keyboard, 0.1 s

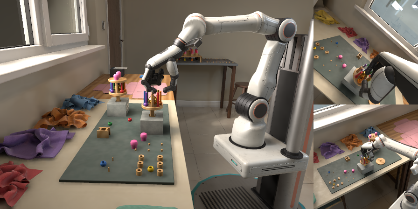R 16 247 937, 0 100 0, -99 0 -11, 9, tips 24 45 155, 25 89 157, 9 61 105, -14 58 93, -30 56 85. Base. Camera 410, 0 30 95, 100 -1 0

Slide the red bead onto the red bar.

> r3
